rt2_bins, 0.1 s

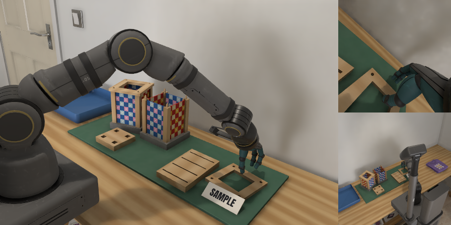R 568 -289 48, -1 1 -100, 98 -18 -1, 41, tips 12 12 104, 18 66 106, 3 66 105. Base. Camera -167 -582 559, 71 58 -41, 64 -77 3

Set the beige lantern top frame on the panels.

0 128 128 128 128 128 128 125 128 128 128 128 128 128 128 128 128 128 128 128
